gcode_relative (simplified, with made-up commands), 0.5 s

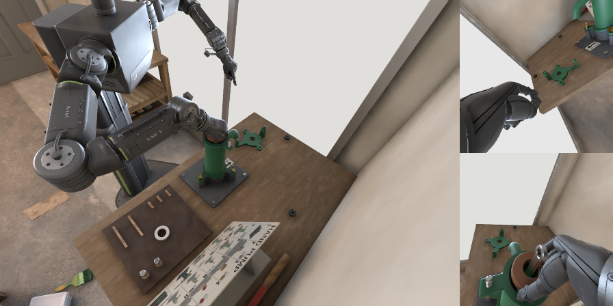R 451 -188 280, -7 33 -94, 98 21 0, 46, tips 12 -1 105, 12 78 107, 6 38 52, -8 36 47, -18 35 43. L 429 285 203, 0 0 -100, -91 42 0, 0, tips 28 -65 80, 24 -89 104, 5 -34 54, -8 -31 49, -19 -32 46. Base. Camera 536 -730 839, -3 64 -77, 99 14 7

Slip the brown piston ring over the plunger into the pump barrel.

T1 G91 G1 X0.2 Y-0.4 Z-0.9 A0.0 B0.0 C0.0 S31.3
T1 M100 (thumb) -0.8 -8.9 -0.4
T1 M100 (index) -0.2 5.9 -0.1
